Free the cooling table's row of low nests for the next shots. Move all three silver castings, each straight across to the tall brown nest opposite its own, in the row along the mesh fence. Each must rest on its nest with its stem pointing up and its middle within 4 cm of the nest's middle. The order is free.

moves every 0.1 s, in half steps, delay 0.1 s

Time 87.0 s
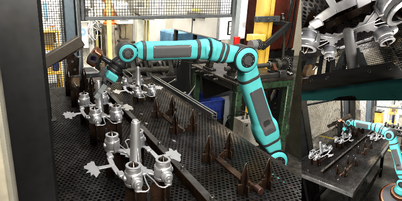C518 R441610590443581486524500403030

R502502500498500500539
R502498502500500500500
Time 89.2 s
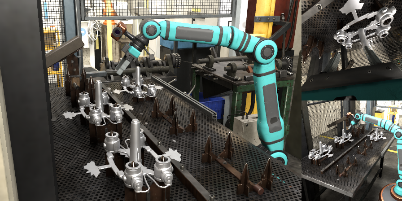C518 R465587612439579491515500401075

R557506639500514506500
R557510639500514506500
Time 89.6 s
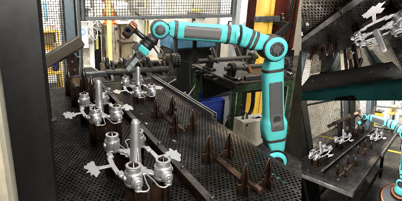C518 R474588634436577495508500400075

R555510641502514506500
R555510641500514506500
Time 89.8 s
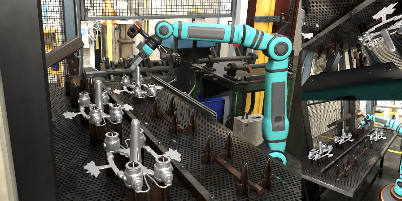C518 R478589646435576498504501400075

R555510641500514506500
R555510641502514506500
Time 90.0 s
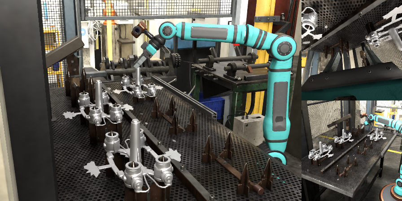C518 R482590657433574500501500400075

R555512639502514506500
R555512639502514506500
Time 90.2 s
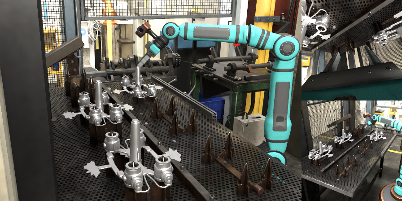C518 R486591669432573502497500400075

R553512641500514506500
R553512641500514506500
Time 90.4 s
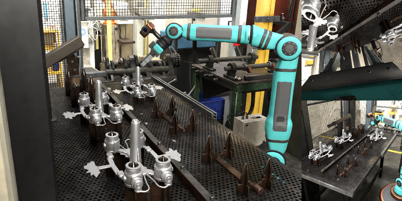C518 R491593680431572505493500400075

R551512641500514506500
R547520642502514504500
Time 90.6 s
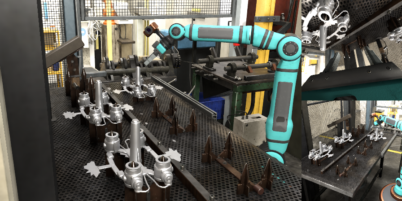C518 R495594692430571507489500401075

R537526642502514504500
R517540636502514504500
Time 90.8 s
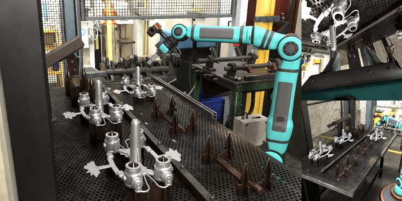C518 R499595703429570510486500401075

R497552622502514506500
R477556590
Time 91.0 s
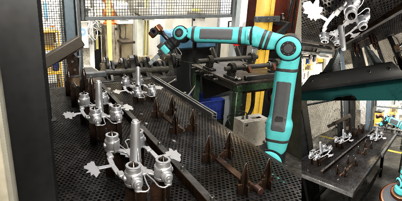C518 R500599714428569513482499402075

R469548556
R474532526
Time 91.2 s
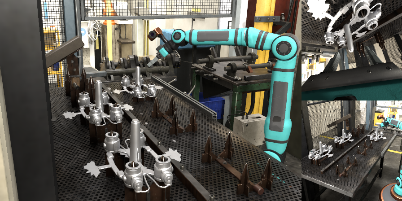C518 R498603722428568515479499402075

hold
hold
